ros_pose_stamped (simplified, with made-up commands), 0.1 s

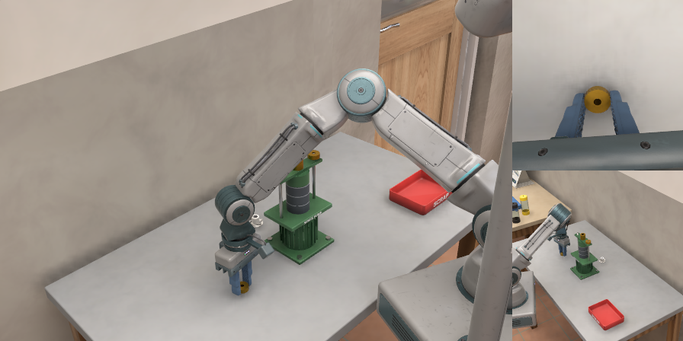R 352 466 798, 0 0 -100, -53 85 0, 29. Camera -646 733 1719, 82 -26 -51, -34 -94 -6
pose: {position: {x: 0.3522, y: 0.4664, z: 0.7983}, orientation: {x: -0.276, y: 0.961, z: 0.002, w: 0.000}}
gripper: {position: 0.0291}

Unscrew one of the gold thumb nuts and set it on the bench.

pose: {position: {x: 0.3525, y: 0.4666, z: 0.7969}, orientation: {x: -0.276, y: 0.961, z: 0.003, w: -0.002}}
gripper: {position: 0.0439}
